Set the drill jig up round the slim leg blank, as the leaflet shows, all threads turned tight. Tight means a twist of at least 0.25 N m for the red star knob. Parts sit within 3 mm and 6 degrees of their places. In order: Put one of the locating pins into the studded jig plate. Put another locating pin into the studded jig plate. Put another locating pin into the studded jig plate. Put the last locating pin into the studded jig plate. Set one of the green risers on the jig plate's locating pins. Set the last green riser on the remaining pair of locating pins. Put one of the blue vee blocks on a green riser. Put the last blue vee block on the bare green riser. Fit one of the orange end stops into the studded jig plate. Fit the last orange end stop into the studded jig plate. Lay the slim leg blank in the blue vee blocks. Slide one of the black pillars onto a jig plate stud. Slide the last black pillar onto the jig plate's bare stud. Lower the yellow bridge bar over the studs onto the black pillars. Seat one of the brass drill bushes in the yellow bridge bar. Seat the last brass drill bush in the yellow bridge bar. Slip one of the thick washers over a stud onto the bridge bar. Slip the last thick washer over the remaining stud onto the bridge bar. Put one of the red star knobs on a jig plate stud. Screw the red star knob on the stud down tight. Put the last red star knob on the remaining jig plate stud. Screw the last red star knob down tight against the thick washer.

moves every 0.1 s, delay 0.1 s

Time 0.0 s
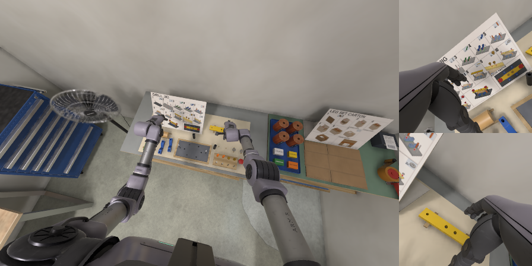C569 R542723341500600500521500598096t515488623i526605624m505606625r484606622l460602603e550619258 L433698338500600500479500402096t515512623i526395624m505394625r484394622l460398603e425646234 E512569

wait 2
Rr501490501l500498501
Rr504458494l505476507
Rr505437467l511447495
Rr504448447l512439467
Rr501477457l507461453
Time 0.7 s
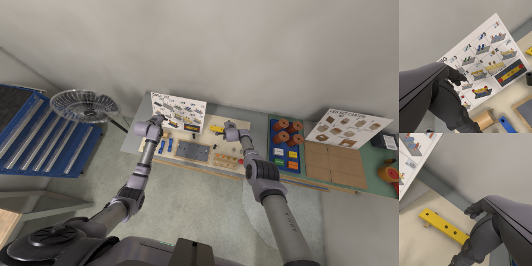C569 R542722341500600500521500598096t515488623i526605624m505606625r488563614l466576610e550619258 L433698338500600500479500402096t515512623i526395624m505394625r484394622l460398603e425646234 E512569

Rr500496478l502489465
Rr500499493l499502485
Rr500500495l500501494
R501500500
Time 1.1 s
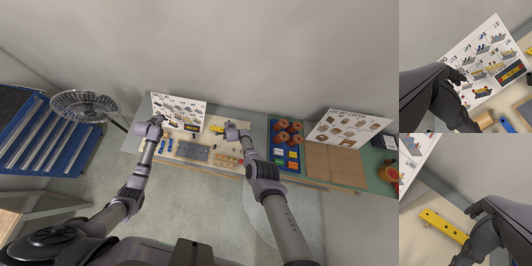C569 R542723341500600500521500598096t515488623i526605624m505606625r489539570l473538563e550619258 L433698338500600500479500402096t515512623i526395624m505394625r484394622l460398603e425646234 E512569

R505500501502501499500r500501498
R513501503506502499500
R521501505509504498500
R529501505513505497500
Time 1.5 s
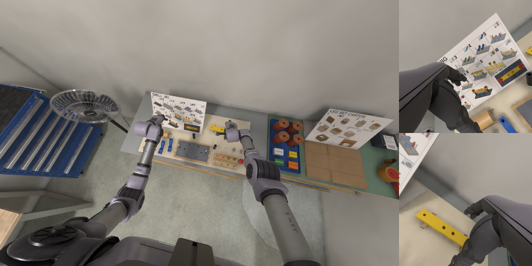C569 R544722342501600504522496597096t515488623i526605624m505606625r489540566l473538560e551619258 L433698338500600500479500402096t515512623i526395624m505394625r484394622l460398603e425646234 E512569

R534498506517504497500
R539496503519503498500
R539492500521500499500
R539489495523497499500e514523466
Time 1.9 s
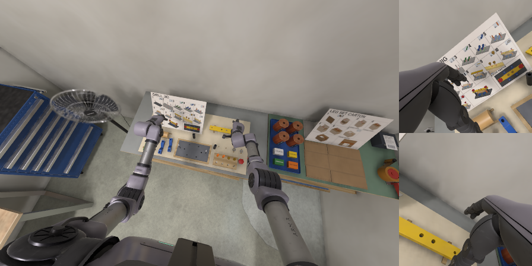C569 R558722345505597525527474593096t515488623i526605624m505606625r489540566l473538560e555627250 L433698338500600500479500402096t515512623i526395624m505394625r484394622l460398603e425646234 E512569

R537486487522493500500e514524460
R538482480520489500500e518523455
R540479472515486498500
R539478465511483497500
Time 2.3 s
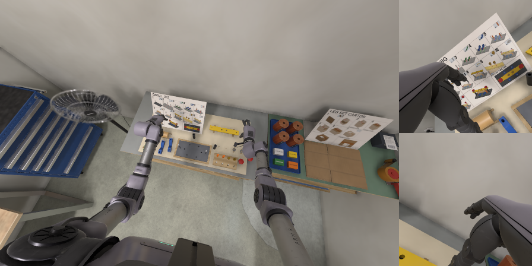C569 R574716342501584554519447583096t515488623i526605624m505606625r489540566l473538560e561636235 L433698338500600500479500402096t515512623i526395624m505394625r484394622l460398603e425646234 E512569

R532478458506481497500
R526480452500479496500
R520483447494478496500
R516485445489479496500
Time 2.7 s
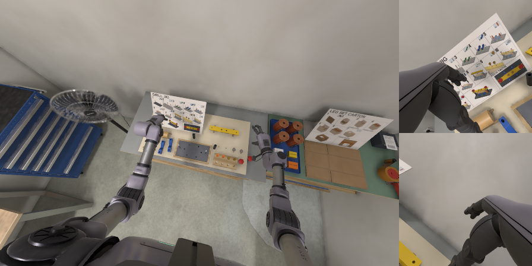C569 R588707325489579560493439579096t515488623i526605624m505606625r489540566l473538560e572641213 L433698338500600500479500402096t515512623i526395624m505394625r484394622l460398603e425646234 E512569

R513487443485481494500
R511488445482485493500
R510488448481488493500
R511488451480491492500
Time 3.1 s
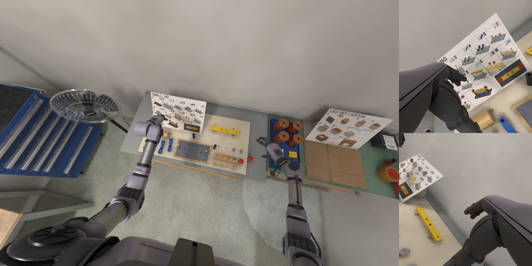C569 R593701301483591539467458584096t515488623i526605624m505606625r489540566l473538560e582639194 L433698338500600500479500402096t515512623i526395624m505394625r484394622l460398603e425646234 E512569

R511488456481494491500
R509488463484496491500
R508488470487498492500
R506490476490499494500
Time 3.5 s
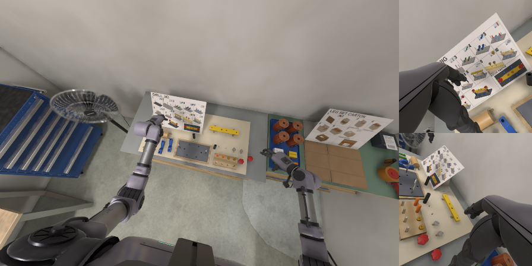C569 R598696281492599512454486588096t515488623i526605624m505606625r489540566l473538560e589634181 L433698338500600500479500402096t515512623i526395624m505394625r484394622l460398603e425646234 E512569

R504492484493499496500
R503495490495500497500
hold
hold
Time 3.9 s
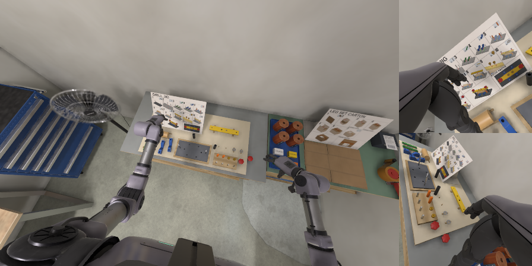C569 R600693273500600500453500588096t515488623i526605624m505606625r489540566l473538560e592630176 L433698338500600500479500402096t515512623i526395624m505394625r484394622l460398603e425646234 E512569

hold
Rt500501500i500499500m500499500 L499496491500503500500t500499500i500501500m500501500r500501500l500501500
Rt500504501i500496501m500495500 L496493480500507500500t500496501i500504501m500504500r500505500l501503502
Rt500507501i499493501m500492500 L493489466500512500500t500493501i499507501m500508500r501508500l501505503
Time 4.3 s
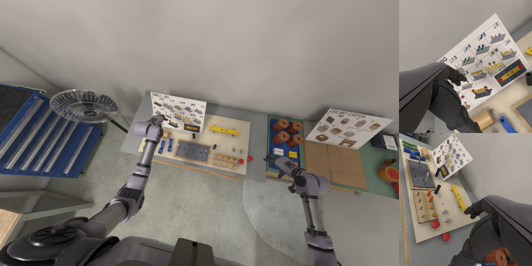C569 R600693273500600500453500588096t515488623i526605625m505606625r489540566l473538560e592630176 L433697337500600500478500402096t515512623i526395625m505394625r484394622l460398603e424646233 E512569

Rt500510501i499491501m500490500 L492485457500515500500t500491501i499509501m500510500r501510500l502507504
Rt500511500i499490500m500490500 L491483452500516500500t500489500i499510500m500511500r501510500l501507503
Rt500511500i499490500m500489500 L491482451499517499500t500489500i499510500m500511500r501510500l502507503
Rt500511500i499490500m500489500 L490482451499518499500t500489500i499510500m500511500r501511500l502508502
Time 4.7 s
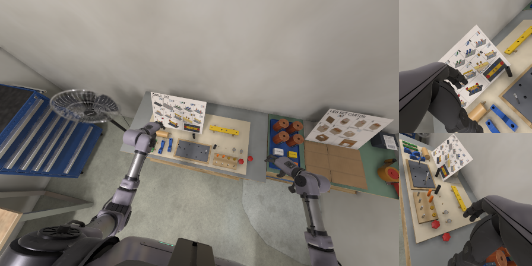C569 R600693273500600500453500588078t515501624i525593626m505594625r489540566l473538560e592630176 L430691318499600501457500410078t515500624i525407626m505406625r485407622l462407607e407644214 E512569

Rt500511500i499490500m500489500 L490481450499518500500t500489500i499510500m500511500r501511500l502509502
Rt500511500i499489500m500489500 L491482450499518500500t500489500i499511500m500511500r501511500l502510501
Rt500511500i499490500m500489500 L492483454499516499500t500489500i499510500m500511500r501510500l502509500
Rt500510500i499489500m500489500 L493486462499513499500t500489499i500505499m500503499r500505500
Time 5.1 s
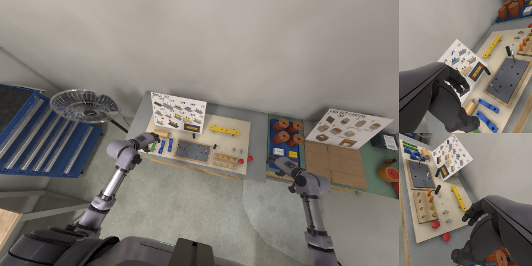C569 R600693273500600500453500588055t515512624i524582626m505582625r489540566l473538560e592630176 L426684300499600500438500422055t515488624i524418626m505419625r486419622l464417610e390634204 E512569

Rt500510500i499489500m500489500 L495491473500509499500t500502500i500501500m500501500r500501500l500499500
Rt500509500i499494500m500495500 L499496488500505499500t500502500i500502500m500502500r500502500l500499500
Rt500502500i499494500m500495500 Lt500499500i500502500m500500501r500502500l501503500
Rt500503500m500496500 L500500500t501478496i499511498m500504499
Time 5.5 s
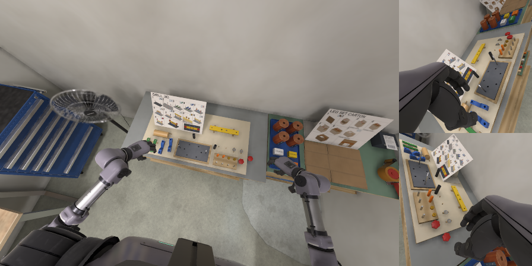C569 R600693273500600500453500588030t515524624i522569626m505569625r489540566l473538560e592630176 L424680288500600501427500431045t515483624i523424626m505423625r487424622l465421610e373620199 E512569

Ri500497499m500498499 Lt500499500i500501500m500501500l500499500
Rt500501500m500499500 Lt500503501l500501500
Rt500502500 B500506500
Rt500509498i500496499m500496499r500500498l500500499 B500517500
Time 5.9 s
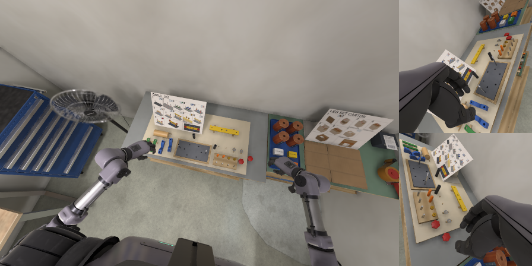C569 R600693273500600500453500588024t515526624i522565625m505566625r489540566l473538560e592630176 L424680288500600500427500432035t515477624i523428625m505426625r487425622l466423610e373620199 E512569

Rt500501500i500500501m500499500r500500499 B501530500
Rt500504499i500499500m500498499 B501541500
Rt500497501i500502501m500502501r500500501 B501551500
Rl500500501 B501558500
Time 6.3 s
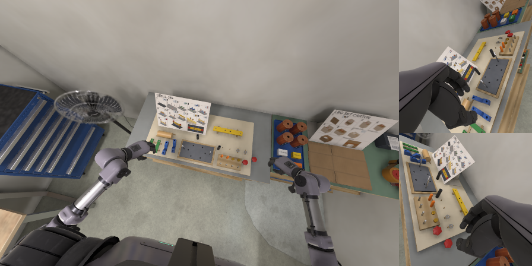C568 R602697276500600500454500589019t515530624i522564625m505564625r489540565l473538559e592635179 L426684293500600500426500432039t515480625i523426625m505425625r487425622l466425610e373624205 E512569

B501563500
B501567499
B501568499
B501565500
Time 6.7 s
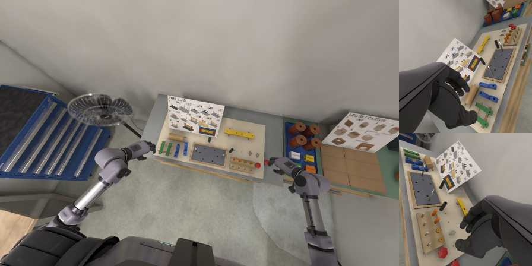C568 R602699274500600500455500589022t515529624i522565626m505566625r489540566l473538560e592637177 L426686292500600500426500433039t515480625i523426625m505425625r487425622l466425610e373626205 E512569

B501560500
B501553500
B501546500
B501535500
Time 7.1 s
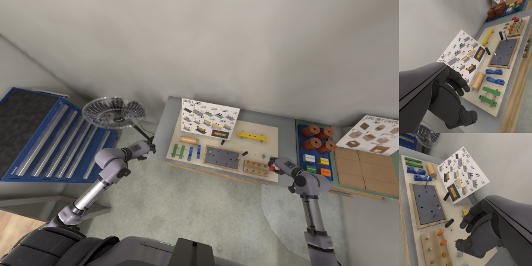C569 R604697275500600500453500588022t515529624i522565626m505566625r489540566l473538560e596634178 L428684289500600500428500431039t515480625i523426625m505425625r487425622l466425610e377624200 E512569

B501524500
B501512500
hold
hold
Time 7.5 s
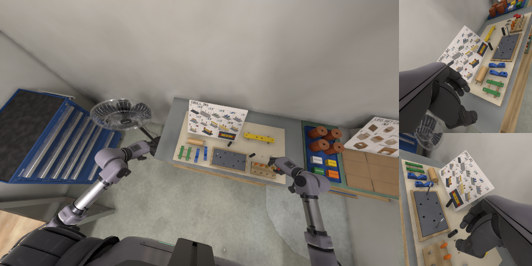C569 R605699272500600500453500588022t515529624i522565626m505566625r489540566l473538560e598637175 L430686287500600500427500432039t515480625i523426625m505425625r487425622l466425610e378626199 E512569

hold
hold
hold
hold
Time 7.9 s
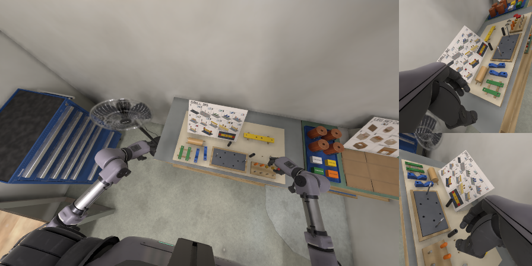C569 R606699272500600500453500588022t515529624i522565626m505566625r489540566l473538560e598637175 L430686287500600500427500432039t515480625i523426625m505425625r487425622l466425610e379626199 E512569

R500502500 L500502500
R500507500e500507500 L500507500e500507500
R500513500e501514500 L500513500e499513500
R500519500e501520500 L500519500e499519500
R500524500e499522501 L500524500e502523499
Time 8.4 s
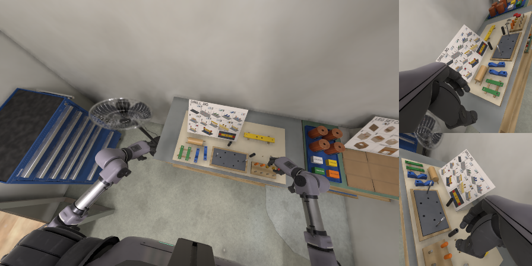C569 R606701272500600500453500588022t515529624i522565626m505566625r489540566l473538560e598640175 L430688287500600500427500432039t515480625i523426625m505425625r487425622l466425610e379629198 E512569

R500527500e497524501 L500527500e505526498
R500524500e498522501 L500524500e503523499
R500521500e499521500 L500521500e501522500
R500520500e500521500 L500520500e500521500
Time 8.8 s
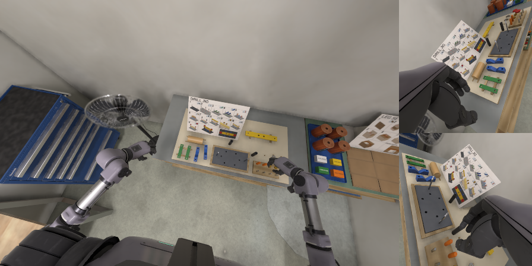C570 R606701270500600500453500589022t515529624i522565626m505566625r489540566l473538560e597637174 L430688286500600500427500432039t515480625i523426625m505425625r487425622l466425610e380627197 E512569

R499521500e500521500 L500521500e500521500
R500520500e500521500 L500520500e499520500
R500520500e500520500 L500520500e499520500
R500521500e500521500 L500520500e500521500
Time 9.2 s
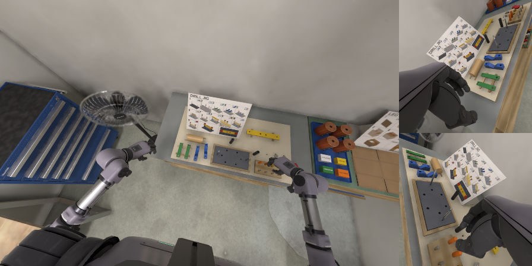C569 R608702275500600500454500589022t515529624i522565626m505566625r489540566l473538560e598638178 L432688292500600500426500432039t515480625i523426625m505425625r487425622l466425610e381628203 E512569

R500520500e500521500 L500520500e500521500
R500520500e501521500 L500520500e499521500
R500520500e500521500 L500521500e500521500
R500521500e500521500 L500521500e500521500
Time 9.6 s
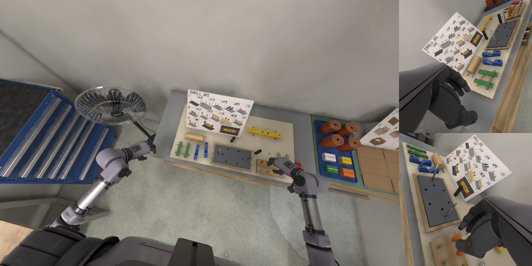C569 R606700272500600500454500589022t515529624i522565626m505566625r489540566l473538560e597637176 L430687288500600500427500432039t515480625i523426625m505425625r487425622l466425610e380627199 E512569

R500520500e500521500 L500520500e500521500
R500519500e501520499 L500518500e498519501
R500515500e503518498 L500515500e494516502
R500509500e503512498 L500509500e495510502
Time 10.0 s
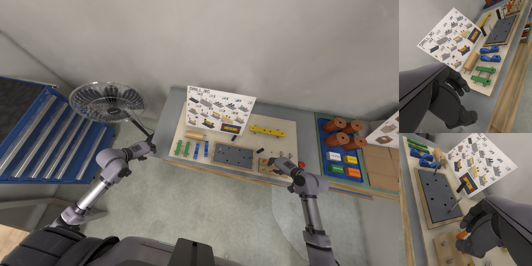C569 R604700274500600500454500589022t515529624i522565626m505566625r489540566l473538560e594638177 L428687290500600500427500432039t515480625i523426625m505425625r487425622l466425610e376628202 E512569

hold
hold
hold
hold
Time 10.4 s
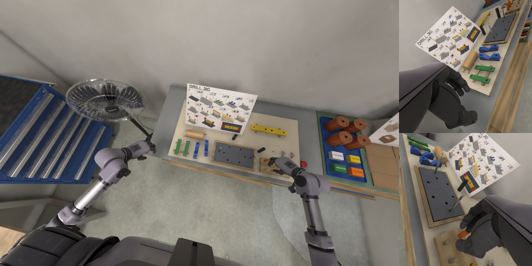C568 R605698275500600500454500589022t515529624i522565626m505566625r489540566l473538560e596635178 L429684291500600500427500432039t515480625i523426625m505425625r487425622l466425610e377625203 E512569

hold
E495499
E478495
E458490
E448488
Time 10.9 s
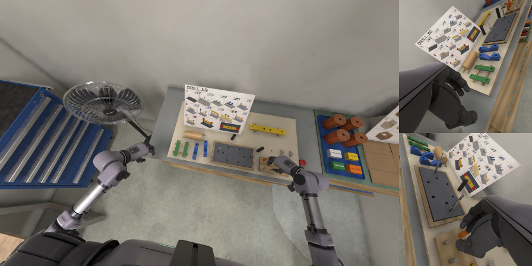C568 R607700280500600500452500588022t515529624i522565626m505566625r489540566l473538560e600637183 L431686292500600500428500430039t515480625i523426625m505425625r487425622l466425610e381627203 E510568

E459490
hold
hold
hold
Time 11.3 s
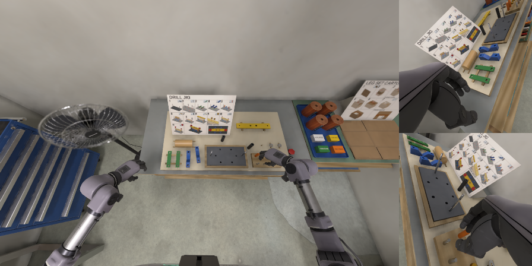C566 R596698293500600500437500577022t515529624i522565626m505566625r489540566l473538560e607636197 L420685273500600500442500419039t515480625i523426625m505425625r487425622l466425610e387625176 E500566

hold
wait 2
R499511500
R499522500
R498531500
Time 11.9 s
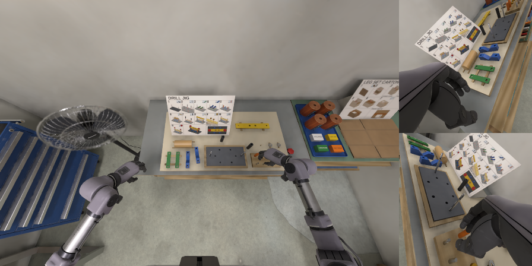C566 R595700294500600500436500577022t515529624i522565626m505566625r489540566l473538560e606637198 L420685273500600500443500418039t515480625i523426625m505425625r487425622l466425610e388625175 E500566

R499532500t500502500i500497500m500498500
R499530500t500505500i499494500m500495500
R500523500t500505500m500495500
R500512500t500505500i499494500m500494500
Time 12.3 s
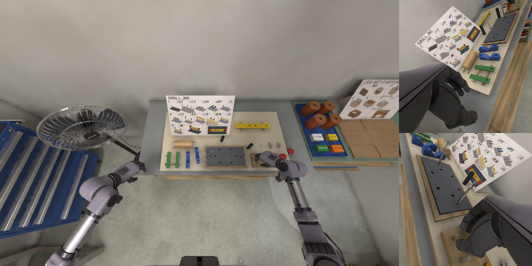C566 R595714294499600500436500577016t515531624i522561626m505563626r489540566l473538560e598642202 L420685273500600500443500418039t515480625i523426625m505425625r487425622l466425610e388625175 E500566

R500504500t500505500i499494500m500494500
Rt500504500i499494500m500494500
Rt500505500m500494500
Rt500500499i500499499m500494500
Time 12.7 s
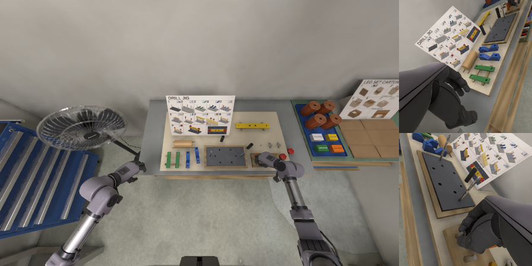C566 R595716294500600500436500577006t515535625i521557626m505556626r489540566l473538560e597643202 L420685273500600500443500418039t515480625i523426625m505425625r487425622l466425610e388625175 E500566

Rt500506498i500494498m500498499l500500499
Rt501510496i499492497m500498497r500500497l500500498
Rt502515496i499490497m500497497l500500497
R501498500r500500497
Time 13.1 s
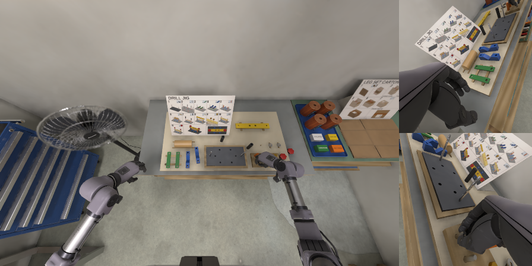C566 R595716294500600500436500577002t514537624i521556626m505551624r489540565l473538559e597643202 L420685273500600500443500418039t515480625i523426625m505425625r487425622l466425610e388625175 E500566

R501489500t502512496i499489496r500500497l500500498
R499480502i499487495l500500498
R493480510500498500500t503511496r500500497l500500498
R486485521500495501500
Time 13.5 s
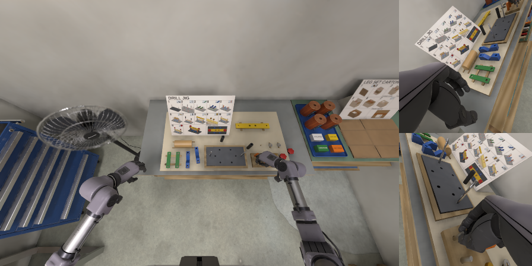C566 R595712294500600500436500577000t514538624i521556626m505549623r489540561l473538556e599642201 L420685273500600500443500418039t515480625i523426625m505425625r487425622l466425610e388625175 E500566

R476493534500492501500i499488496r500501497l500500498
R469498543501489501500
R462501544501488502500
R459501541501487502500r500501498l500501498
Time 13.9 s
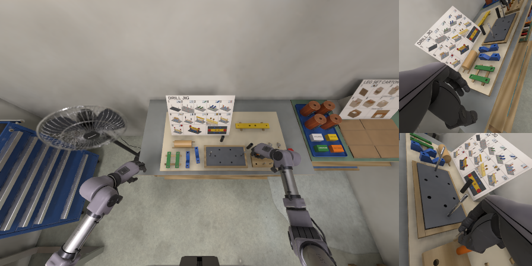C566 R584708310498600501426498568000t514538624i521556627m505549623r488541558l473538554e587646220 L420685273500600500443500418039t515480625i523426625m505425625r487425622l466425610e388625175 E500566

R454501532500487502500
R449501523500487501500
R445502510500487501500
R444502501500488502500t504511496r500501499l500501499
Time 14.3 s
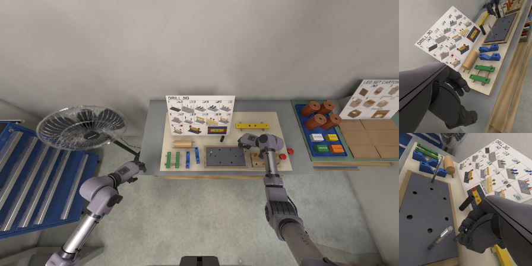C566 R566709321496600500416496554000t514538624i521556627m505549623r488542556l473538552e574647233 L420685273500600500443500418039t515480625i523426625m505425625r487425622l466425610e388625175 E500566

R443502494500488502500
R446501492501489502500
R458503493501492501500
R473506495500495501500
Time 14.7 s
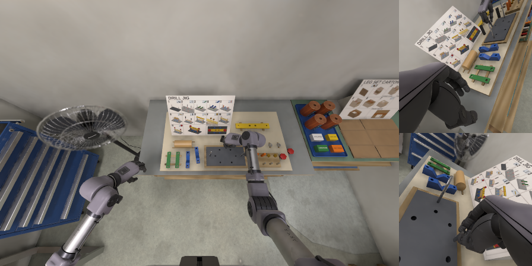C566 R543709320493600500408493539000t515538624i521556627m505549623r488543555l472539551e559648236 L420685273500600500443500418039t515480625i523426625m505425625r487425622l466425610e388625175 E500566

R488505498
R496503500
R500502500
hold
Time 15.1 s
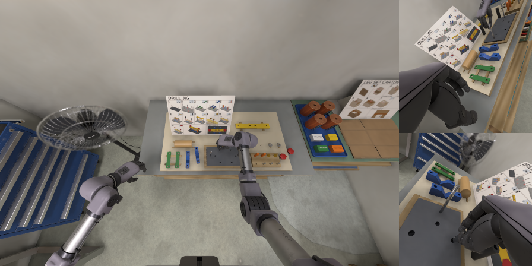C566 R535711319492600500406493535000t515538624i521556627m505549623r488543555l472539551e553648236 L420685273500600500443500418039t515480625i523426625m505425625r487425622l466425610e388625175 E500566

hold
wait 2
R500501500500499501500
R499502500501499502500
R500503501501500502500
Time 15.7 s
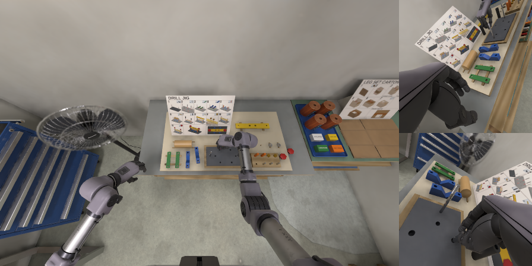C566 R535712319492600500406492534000t515538624i521556627m505549623r488543555l472539551e554648236 L420685273500600500443500418039t515480625i523426625m505425625r487425622l466425610e388625175 E500566

R500504500
R500505500500500501500
R500506500
R500504500
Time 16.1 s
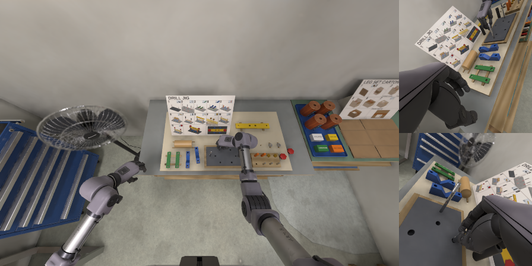C566 R535714319489599501407490534000t515538624i521556627m505549623r488543555l472539551e555647237 L420685273500600500443500418039t515480625i523426625m505425625r487425622l466425610e388625175 E500566

hold
hold
hold
R500504500
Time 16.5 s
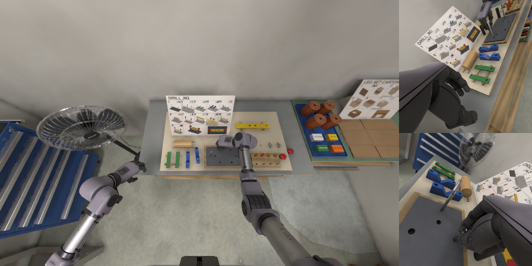C566 R535714319489599501407490534000t515538624i521556627m505549623r488543555l472539551e555647237 L420685273500600500443500418039t515480625i523426625m505425625r487425622l466425610e388625175 E500566

R500507500t502508498i499490496l500501500
Rt501503499i500497499
Rt500499500i500501500l500499500
Rm500501500l500499500
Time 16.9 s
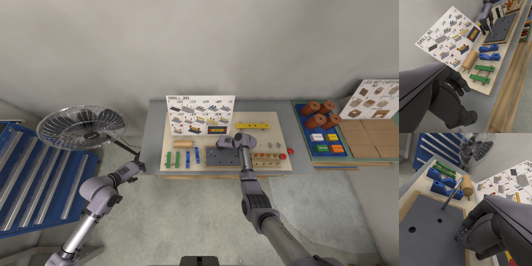C566 R535716319489599501407490534000t515537624i521556627m505549623r488543555l472540551e555647238 L420685273500600500443500418039t515480625i523426625m505425625r487425622l466425610e388625175 E500566

Rt500499500i500501500m500502500
Ri500501500
Rt500497500i500503500m500504501
Rt500493500i501507499m500509501r500499503l500499502
Rt500491500i501508499m500513502r500497506l500499505
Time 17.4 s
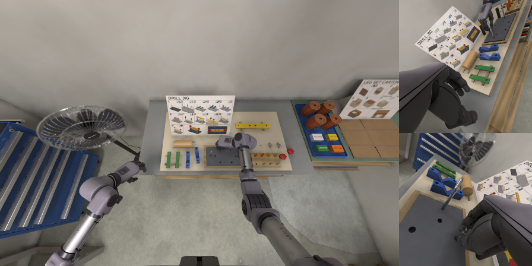C566 R535716319489599501407490534005t515535624i521559627m505551623r488543555l472539551e555647238 L420685273500600500443500418039t515480625i523426625m505425625r487425622l466425610e388625175 E500566

Rt500494500i501506499r500497507l500498505
Rt500498500i500502499m500507501r500498506l500499505
R500496500r500500505l500500504
R500486500
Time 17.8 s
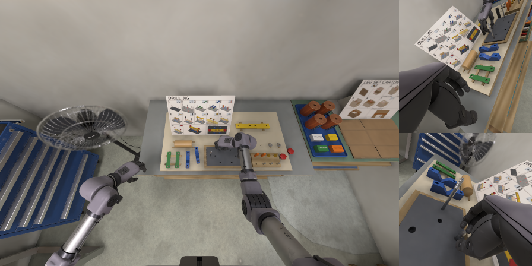C566 R535716319489599501407490534022t515528624i522566625m505564625r489540563l473537556e555647238 L420685273500600500443500418039t515480625i523426625m505425625r487425622l466425610e388625175 E500566

R509479503
R526481511500499499500
R542487517500498499500
R550491519500497498500
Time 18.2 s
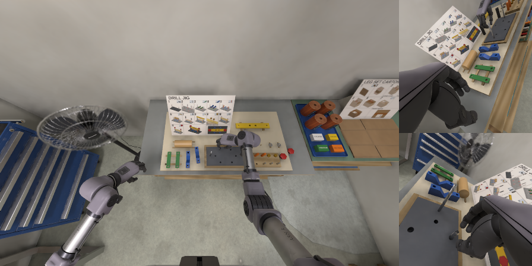C566 R540709321490599501406490533022t515528624i522566625m505565625r489540566l473538559e558647238 L420685272500600500443500418039t515480625i523426625m505425625r487425622l466425610e388625175 E500566

R553494513500497498500
R554495504500497498500
R552495491500496498500
R550495478500496498500
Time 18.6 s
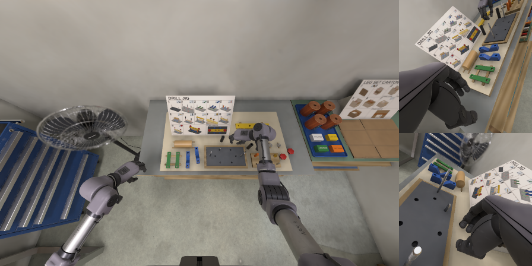C566 R561706326492600501405492529022t515528624i522566625m505565625r489540566l473538559e572641246 L420685273500600500443500418039t515480625i523426625m505425625r487425622l466425610e388625175 E500566

R545496470500496498500
R543496466500496497500
R543495465500497497500
R542495464499497498500
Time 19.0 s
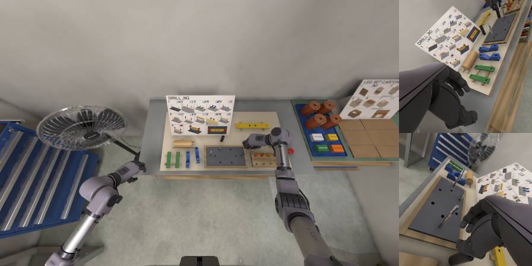C566 R581704315496600500403496523022t515528624i522566625m505565625r489540566l473538559e587641237 L420685273500600500443500418039t515480625i523426625m505425625r487425622l466425610e388625175 E500566

R542495464499497498500
R541496466500496498500
R535500470
R522508481500498499500
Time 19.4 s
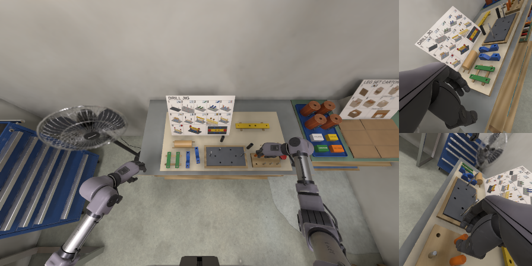C566 R599702300499600500402499519022t515528624i522566625m505565625r489540566l473538559e602637223 L420685273500600500443500418039t515480625i523426625m505425625r487425622l466425610e388625175 E500566

R510512491
R503510498
R501505500
hold
